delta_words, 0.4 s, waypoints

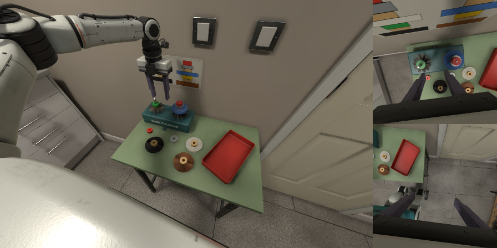R 383 173 34, 0 100 0, 93 0 -38, 128. L -124 349 504, 1 100 -1, 95 -1 -32, 61. Base. Head 22 48. Camera 546, 0 74 67, 100 0 0

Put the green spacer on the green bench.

R away 1 tipaway 0 L left 44 down 29 away 42 tipaway 0 B500500500
